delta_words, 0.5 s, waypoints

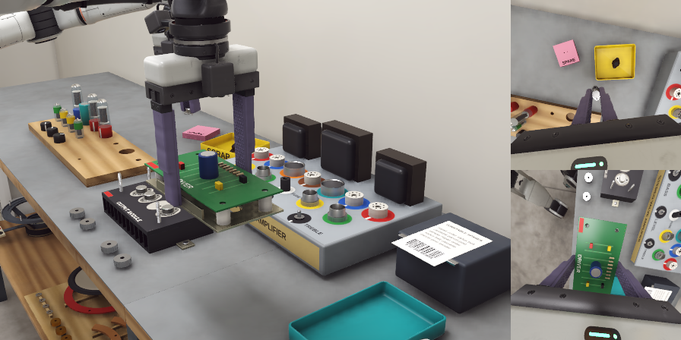R -66 286 684, 0 100 0, 82 0 57, 92. L -158 348 1300, 6 99 9, 80 0 -60, 18. Camera 1288, -1 36 93, 100 3 0

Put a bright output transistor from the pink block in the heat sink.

R up 2 tipaway 0 close 10 L left 10 near 190 tipnear 1 cw 9 close 18
